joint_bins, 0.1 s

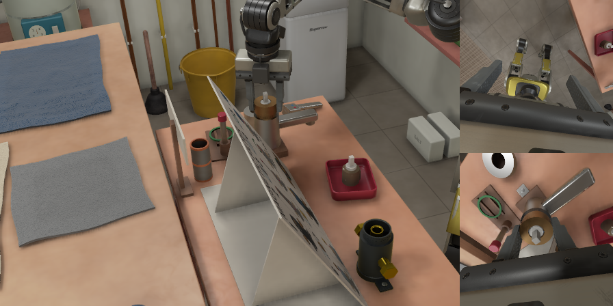R joints 45 106 -45 103 101 -89 162, 299 -526 120, 0 0 -100, -32 95 0, 49. L joints 149 17 -97 93 -34 98 -103, 278 17 364, 0 0 -100, 0 -100 0, 110. Torso joints 376. Base. Camera 1319 50 855, -67 -45 -59, -51 86 -8

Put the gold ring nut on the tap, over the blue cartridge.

128 128 129 128 128 127 124 152 128 128 128 128 128 128 128 255 128 128 128 128
